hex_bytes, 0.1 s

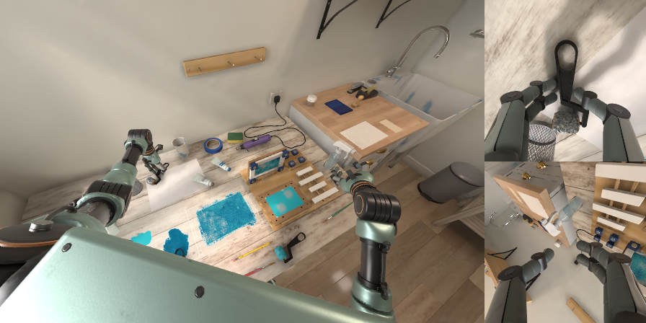R 387 492 350, 27 49 83, -74 66 -15, 34, tips 0 -26 146, 12 25 147, -12 25 147. L -443 708 485, -6 100 -6, 92 3 -38, 26, tips 0 22 145, 12 -22 146, -12 -20 146. Base. Head 14 52. Camera 726, 0 79 61, 100 0 0

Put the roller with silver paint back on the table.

800800800800800800B9C800800800800800800800800800800800800800800800BC3800800800800800800800800800800800800800800
